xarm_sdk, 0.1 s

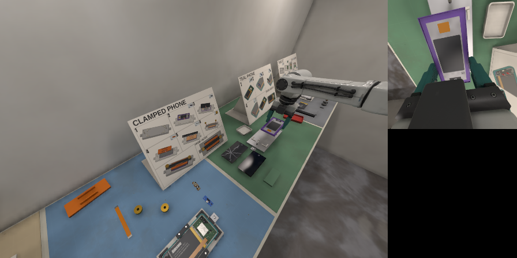R 611 -559 107, 0 0 -100, 100 0 0, 70. Base. Head -44 40. Camera 504 137 539, 55 -53 -65, -69 -72 0
arm.set_servo_cartesian([611.1, -558.9, 107.5, -180.0, 0.1, 90.0])
arm.set_gripper_position(637)
base.move(0.0, 0.0, 0.0)
head.move(-43.7, 40.4)

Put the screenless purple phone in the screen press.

arm.set_servo_cartesian([610.9, -559.0, 108.0, -180.0, 0.1, 90.0])
arm.set_gripper_position(550)
base.move(11.4, 10.9, -0.5)
